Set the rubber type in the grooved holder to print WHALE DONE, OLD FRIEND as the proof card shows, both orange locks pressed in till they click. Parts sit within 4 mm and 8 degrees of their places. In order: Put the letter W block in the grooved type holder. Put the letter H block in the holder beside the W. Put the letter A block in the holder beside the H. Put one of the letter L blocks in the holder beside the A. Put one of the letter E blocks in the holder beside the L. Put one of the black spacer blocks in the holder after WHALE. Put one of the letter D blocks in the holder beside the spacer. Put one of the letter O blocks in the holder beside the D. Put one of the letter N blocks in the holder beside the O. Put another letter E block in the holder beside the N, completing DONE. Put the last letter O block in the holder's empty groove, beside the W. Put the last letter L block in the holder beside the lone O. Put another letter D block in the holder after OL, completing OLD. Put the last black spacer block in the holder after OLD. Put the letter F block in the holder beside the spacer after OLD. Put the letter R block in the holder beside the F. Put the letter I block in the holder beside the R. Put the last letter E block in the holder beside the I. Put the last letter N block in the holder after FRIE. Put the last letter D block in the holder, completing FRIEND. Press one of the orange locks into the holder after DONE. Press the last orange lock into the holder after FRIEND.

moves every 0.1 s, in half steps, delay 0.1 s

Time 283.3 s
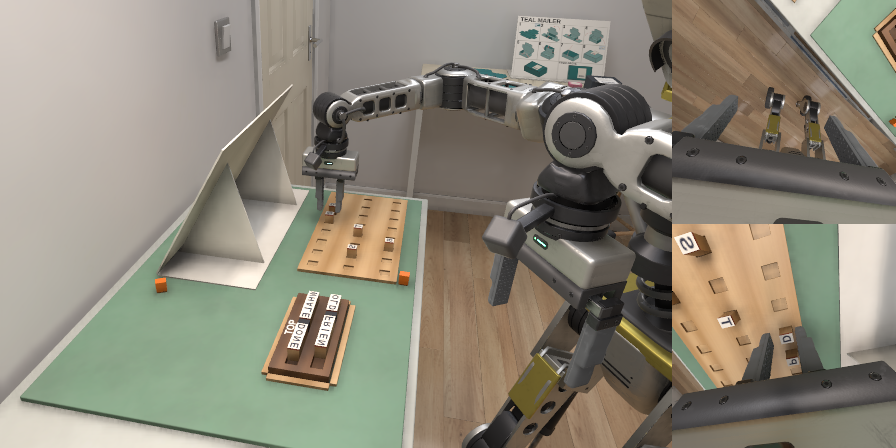C530 R500629496500600500402500518029e566568525 L553586348500600500467500594110e599544294

R501502504
R500500500
hold
R499508498
R500524500
R500530500
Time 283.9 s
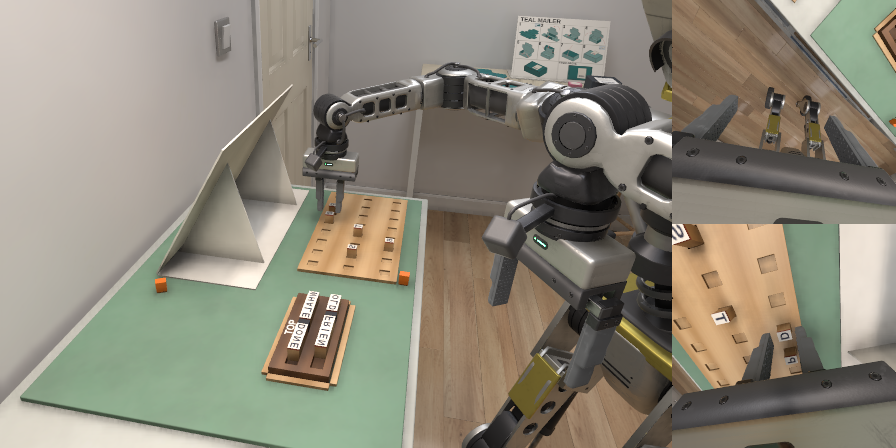C530 R501632496500600500402500518029e566568525 L553586348500600500467500594110e599544294

R500524500
R500514500
hold
hold
R500500500500500500471
hold
